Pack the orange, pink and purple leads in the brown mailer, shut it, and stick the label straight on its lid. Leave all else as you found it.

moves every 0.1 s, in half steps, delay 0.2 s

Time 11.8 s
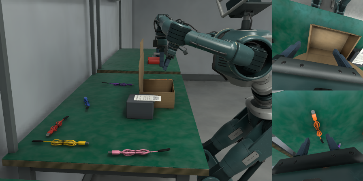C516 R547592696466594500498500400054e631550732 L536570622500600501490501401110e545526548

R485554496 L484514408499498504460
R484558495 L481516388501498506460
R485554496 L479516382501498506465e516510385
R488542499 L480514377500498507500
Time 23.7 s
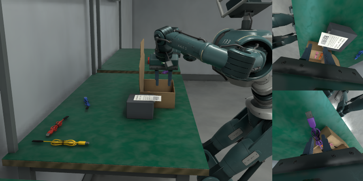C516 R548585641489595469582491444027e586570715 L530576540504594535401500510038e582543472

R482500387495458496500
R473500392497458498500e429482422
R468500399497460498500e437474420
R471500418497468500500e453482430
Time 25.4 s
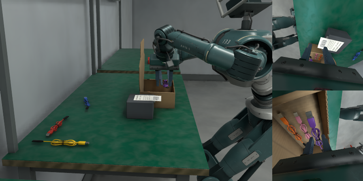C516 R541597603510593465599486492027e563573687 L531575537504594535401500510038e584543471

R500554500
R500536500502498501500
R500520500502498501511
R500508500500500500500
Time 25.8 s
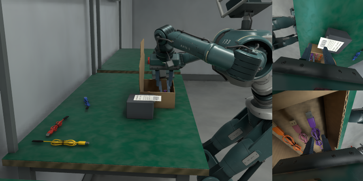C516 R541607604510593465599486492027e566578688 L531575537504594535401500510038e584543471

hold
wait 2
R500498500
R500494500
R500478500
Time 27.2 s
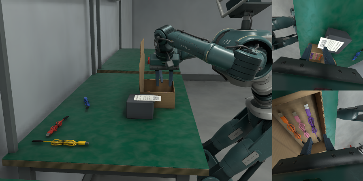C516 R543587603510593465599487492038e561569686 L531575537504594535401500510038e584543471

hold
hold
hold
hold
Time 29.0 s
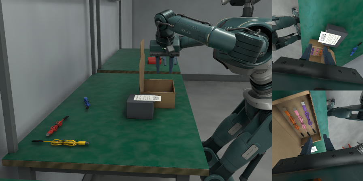C516 R546568603510593465599486492038e561551686 L531562537504594535401500510038e584530471

B483499502
B467498504
B455497505
B452497505
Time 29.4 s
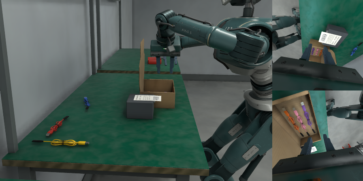C516 R547568603511593465599486492038e563551686 L532562537504594535401500510038e587530471

B459498504
B474499503
hold
hold
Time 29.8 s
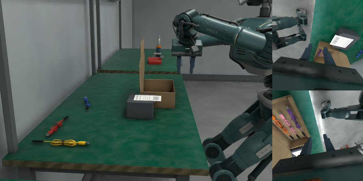C516 R568567601510593465599487494038e582551683 L554561534503594535400500509038e610530469

hold
hold
hold
hold
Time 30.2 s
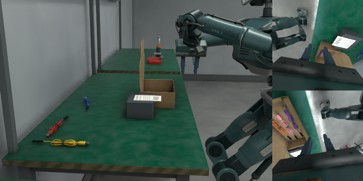C516 R568567601511593465599486494038e582551684 L554562534503594535400500509038e609530469

R488496509500500500496 L485500504503500500496
R475492524500500503500 L467498510508500499500
R455484544e508476529 L440496520516500499500
R438476559499502504500e511460538 L416494525520500500500
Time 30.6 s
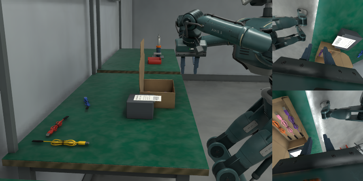C516 R568567601511593465599486494034e582551684 L554562534503594535400500508034e609530470

R427468568501502506500e512462537 L400490527524500498500
R420466573500500507500e511470528 L391488528527500498500
R421466576501500506500e511462526 L389490532526498499500
R420464577501502506500e509452522 L391494536526498499500
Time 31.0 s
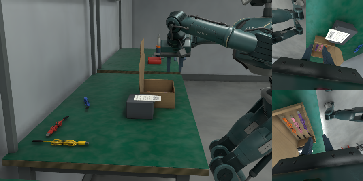C516 R556562612507594465599490493034e584545690 L538560539505588548400500509034e598530476

R417464578501502508500 L400504543526498499500
R418468576501500508500 L414512545524500501500
R418476573501500506500 L436516542520500500500
R418482569501502506500 L460516533513498500500
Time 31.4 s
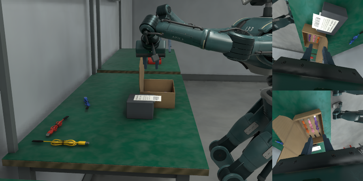C516 R539555628503594465600494493034e586537694 L516559547506577564400501509034e583531490

R427496560502502507500 L481510518507498500500
R437506548502500507500 L492504507
R454512531501500506500
R472512514
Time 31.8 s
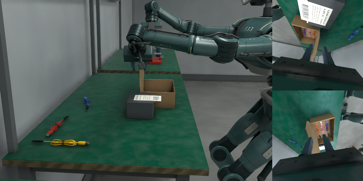C516 R522551643499594466600498492034e584532691 L506562554506570571400500509034e576534500

R488508506
hold
L500500500
hold
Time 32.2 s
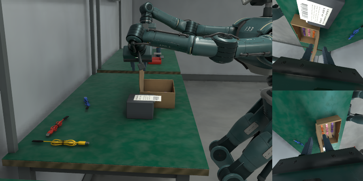C516 R515554647497594466600500492034e583531689 L506562554506569572400500508034e576534500

R498502499 L500502503
R498510496 L501508508
R499520492500502500500 L502514517
R499534484 L502524527
R499546482500502500500 L504532535
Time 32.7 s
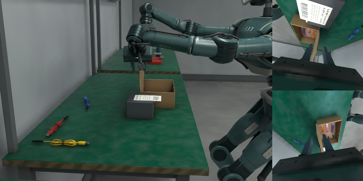C516 R515555647497594466600500492034e583532689 L506563555506570572400500508034e576535500

R498548483500502500500 L504534535500498500500
R498540486e502516504 L503528530
R499524492 L501518518e498504503
R499514494500500500466 L502510511500500500466e499498502
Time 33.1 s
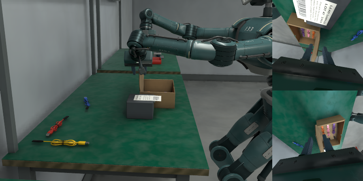C516 R515564643496594466600500490034e583537689 L507569562505570572400500508034e575539501

hold
hold
hold
L500500500
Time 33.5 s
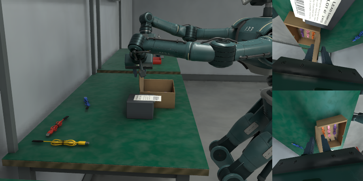C516 R515567642496594466600500490015e583537689 L507571564505570572400500507016e575538501

hold
hold
R503500500500506500500 L503500500500494500500
R506500499500514500500 L506500499500486500500
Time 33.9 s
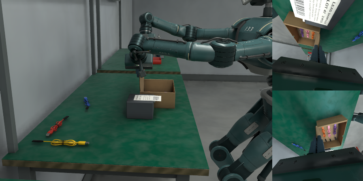C516 R515567642497594466600500490002e583537689 L507571564505570572400499507002e575538501

R510500497500528500500 L512500501500472500500
R512500497500542500500 L516502502500460500500
R516500495499550502500 L520502503498450499500
R519500492499556502500 L521502506498446499500e546480445
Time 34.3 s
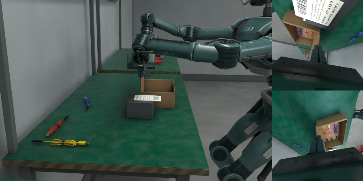C516 R516567642493594466598500480002e584538691 L508571564497570572400499497002e579539495

R516500489500558500500 L522502507500444497500e541472456
R514500488500558500500 L523502510500442497500
R512500487500560500500 L520502513500442497500
R514500485500560500500 L519502514500444497500
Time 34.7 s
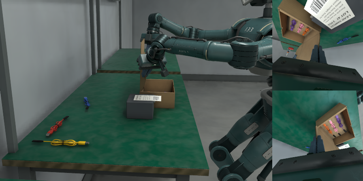C516 R519567640480594472583501445002e588541697 L512571565470569566408499460002e588536484

R512500484500558500500e498490499 L518502516498444496500
R510500483500558500500e493492490 L517502518498444496500
R508500483500558500500e489492484 L513502520500442497500
R506500482499558502500 L510504520498442499500
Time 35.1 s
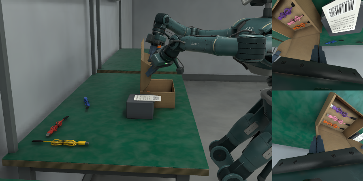C516 R523567637470594484548500413002e588540697 L517571568443569546437499423002e590530482

R507502480499558504500 L509504522500442503500
R507502480498558509500 L509506522501444506500
R512504481499552514500 L511508518503448512500
R518508483499544522500 L515512514505456516500e461510556
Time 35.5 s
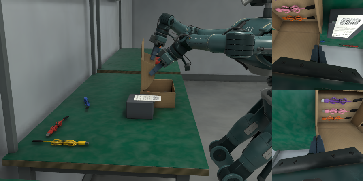C516 R524567633464593497508500400002e585539693 L519571572428567519474499404002e581530492

R524512488500530527500 L520516507505472524500e474516541
R525516494502516531500 L520518503504484528500e486526519
R527520498504506535500 L521522498503494532500e493532510
R528524499505500536500 L522524497502500534500
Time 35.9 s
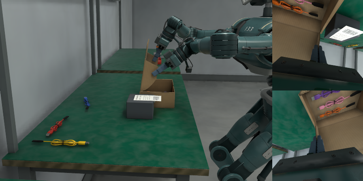C516 R528568630453588507482498402002e585541692 L522573575418557502499502400002e576532500

R528526499507498538500 L524526495501502536500
R526526499508496536500 L521528496501502536500
R524528501508496536500 L518530496499504534500
R522528501508496536514e513524510 L515528496499506534500e502536511
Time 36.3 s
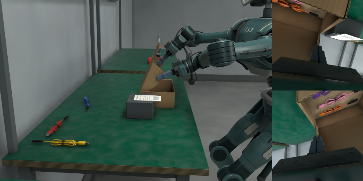C516 R533573629431572509482495402002e588546697 L527577575406534502499504400002e575540501

R516522499508498529500 L511524496500504527500
R511516498507498520500 L508518499498502519500
R507510498503498510500 L504510501498502509500
hold
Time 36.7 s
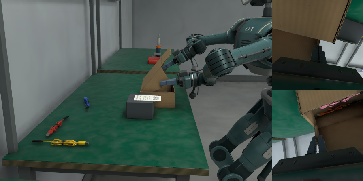C516 R538579629415551510486496401016e591552699 L530583574400508505495504400002e575549503

hold
R506498499500500500500 L500502500
R518490496
R533480492501498498500
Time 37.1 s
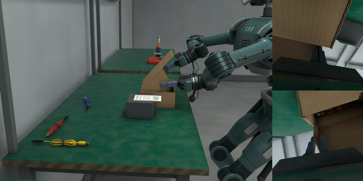C516 R539580629413549510486497401016e592553699 L530583574400505506494503400002e575549503

R546468479506490495500
R554458465513482490540e477468480
R554446445519468482540
R546440435526460475540
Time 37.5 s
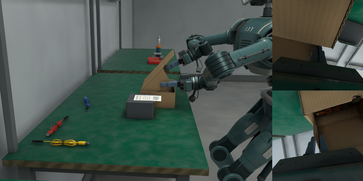C516 R546575627414551507491500400016e589550697 L531583574400505507494504400002e575549503

R537434430529454472534e468428456
R526430432530452470500e474404461 Le499500502
R514422435530450470500e484400461
R501422438530450470500
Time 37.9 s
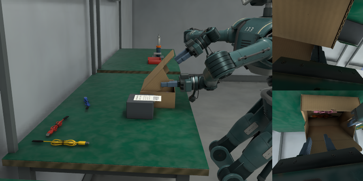C516 R556562613424565494522517404051e583534689 L531583574400505506494503400002e575549503

R485420446530450470500
R470424453530450470500
R450436460530450470500
R434454468530450470500
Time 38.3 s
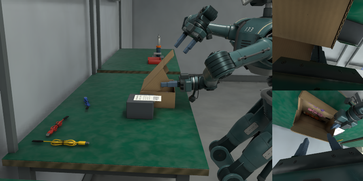C516 R556547603440579487554528421062e581522683 L531583574400505506494503400002e575549503

R421482476532450471500
R419510482532450471500
R425538486530454473500
R436554492528458476500
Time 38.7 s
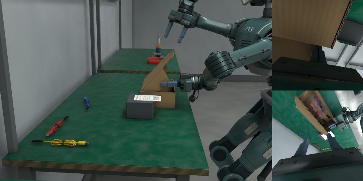C516 R543537595464593488584526453062e579515669 L531583574400505506494503400002e575549503

R454554495522466484500
R471540498516478489500
R486524502508488496500
R493510502503496500500
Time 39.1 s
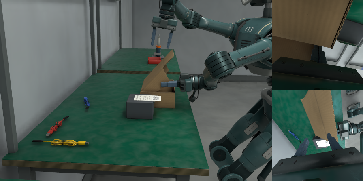C516 R531546592484599499598516485062e577516654 L531583574400505506494503400002e575549503

R498502503
hold
hold
R504504501
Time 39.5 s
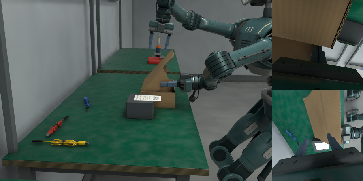C516 R529549593486599501599514491062e576517652 L531583574400505506494503400002e575549503

R508510503
R516518505
R524524508500502500500
R528528506
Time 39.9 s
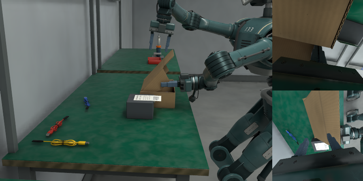C516 R530550593486599501599514491062e576519654 L531583574400505506494503400002e575549503

R529530502
R526530499
R524534498e500512517
R518538499
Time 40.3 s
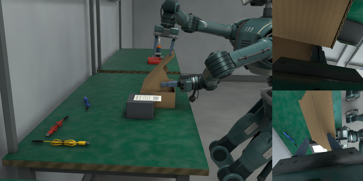C516 R536555594485599501598515490062e575523659 L531584574400504506494503400002e575549503

R513542500
R507544500
R499544502
R493540502
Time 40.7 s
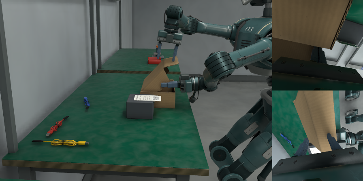C516 R539562594485599501598515490062e575526661 L531584574400504506494503400002e575550503

R489538502
R483536502
R479534504
R474530505
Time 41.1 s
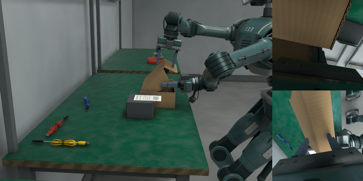C516 R538568594486599501598514490062e575529661 L531584574400504506494503400002e575549503

R474524505502500501483
R478518503
R483512502
R492508501
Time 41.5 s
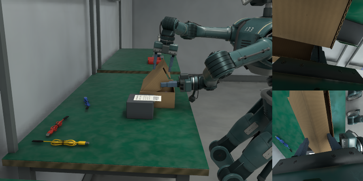C516 R534574594487599501599513490054e575532660 L530584574400505505495502400002e575549503

R500508500500500500497
R503506500
R504506501
R503506500
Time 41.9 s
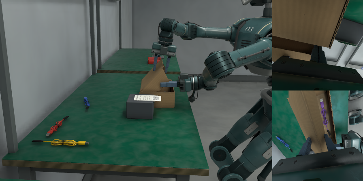C516 R533574594486599501598514490044e575532660 L530584573400505505495502400002e575549503

hold
hold
L500500500503500500518
hold
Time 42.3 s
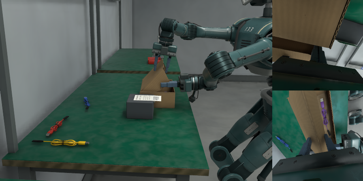C516 R533574594486599501598515490044e575532660 L530584574400505505495502400002e575549503

hold
hold
L506502499
L513504500
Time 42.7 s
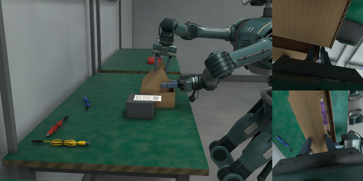C516 R533575594485599501598515490044e575532660 L530584574400505505495504400020e575549503

L527508498
L544510498e514536488
L554512495e525554484
L550512493e528554483
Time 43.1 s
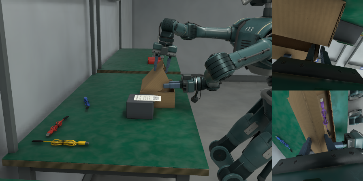C516 R533575594485599501598515490044e575532660 L536585573400505506494504400020e576553502

R500506500500500500500 L535508484e530538473
R501510498500500503500 L517504468497500500500e534516458
R504514498500500510500 L503500452490502500510e533486450
R507522498501500518500 L496496445479502502500e528468449
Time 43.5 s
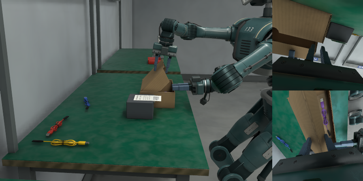C516 R533575594485599502598515490044e575532660 L544587571400506505495504400020e581561499

R508528499502500524500 L493492450466502505500e522464457
R511532498504500528500 L490488463451502506500e520474467
R513534500504500531500 L489486474442504507500e520480470
R513536500503500532500 L490484477440504507500e514476478
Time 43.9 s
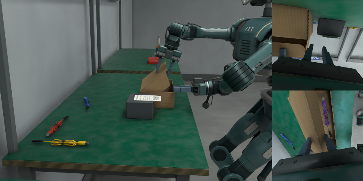C516 R535578594471596503595530490044e575533663 L543585560400504506494485401030e587556489

R511534498502500527500 L491484478438504506500e510472483
R511530498500500517500 L490484480438502506500e517482478
R511526498500500503504 L490484480438502506500
R511520498498500489500 L490484480438504506500
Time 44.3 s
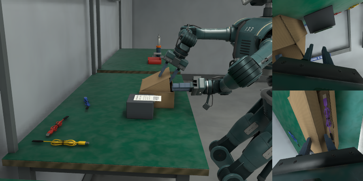C516 R538585594450586505586550491044e575536666 L541581555400502507493439421030e591550483

R510514500497500478504 L492482481438504506500
R511512498496500469500 L492482481440504507500e523482480
R511512498496500465504 L492482481440504507500e527488480
R511512498496500465500 L492482481440502507500e530492477
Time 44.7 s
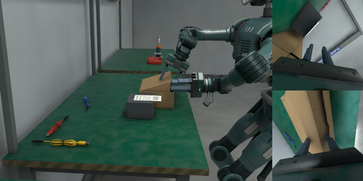C516 R541588593459591504590542491054e575537666 L539578552400501508495413451030e594546480

R508510499497500468503 L495482484445502506500e527492480
R508508499497500470500 L497486488456502505500
R506510499499500472500 L498492493470502503500
R506510499498500473500 L498498496484502501500
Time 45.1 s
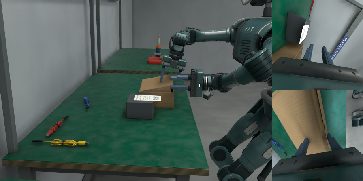C516 R543590593483599502598517490062e575540664 L538574548401500510500400493030e601543474

R504512501497500478503
R503514500498500483500
R502518501500502487500
R500518500500502490500
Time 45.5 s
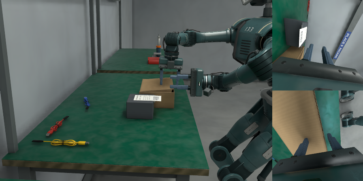C516 R544591593499600500600501490065e575542662 L538574547401500511500400500030e602543474

R500514500499500492500
R499510502499500494500
hold
R499510502 L498500499
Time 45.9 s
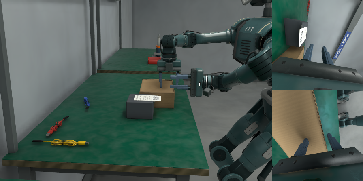C516 R544593593504600499599496490065e575543661 L538574547401500511500400500030e602543474

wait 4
L497500500
hold
hold
hold
R499500502 L494512501
R496490505 L492524501
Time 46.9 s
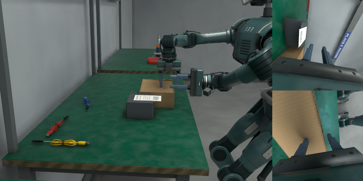C516 R544593593504600499599496490064e575543661 L537574547401500511500400500030e602543474

R487474518e498478506 L486542502500498500500
R475460534500500500460 L480554503
R457462560500498503460 L475562504
R443468580500498503460 L472560501
